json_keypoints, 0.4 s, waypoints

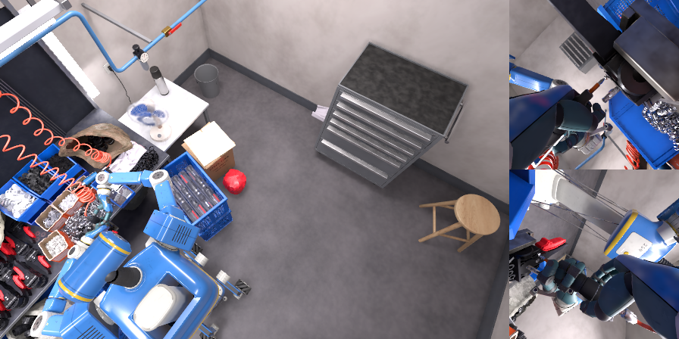R 518 -15 172, 0 98 -22, -100 0 0, 33, tips 15 23 124, 21 72 125, 4 71 125. L 561 -49 114, 75 -66 -4, 66 75 1, 0, tips 35 -64 103, 20 -37 68, 5 -34 70. Base. Camera -360 -236 1559, 25 -33 -91, -81 -59 -1
{"right": {"points": [518.1, -132.4, 198.4, 544.5, -15.2, 172.3, 491.3, -15.3, 172.5], "thumb": [15.0, 23.3, 123.6], "index": [21.0, 72.0, 125.3], "middle": [4.1, 71.1, 124.8]}, "left": {"points": [470.1, 29.5, 118.8, 567.2, -41.6, 114.5, 554.0, -56.7, 114.3], "thumb": [35.1, -63.6, 102.6], "index": [19.8, -36.9, 68.0], "middle": [5.3, -34.1, 69.9]}, "base": [0.0, 0.0, 0.000]}

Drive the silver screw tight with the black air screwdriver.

{"right": {"points": [518.8, -134.4, 196.4, 537.4, -17.2, 170.0, 499.0, -17.4, 170.0], "thumb": [17.0, 51.3, 114.2], "index": [20.1, 55.0, 120.7], "middle": [4.1, 60.4, 120.9]}, "left": {"points": [471.7, 30.4, 115.4, 568.3, -41.4, 112.5, 555.1, -56.4, 112.5], "thumb": [34.7, -65.6, 102.1], "index": [20.0, -47.2, 60.4], "middle": [5.3, -42.4, 53.3]}, "base": [-0.1, -0.2, 0.000]}
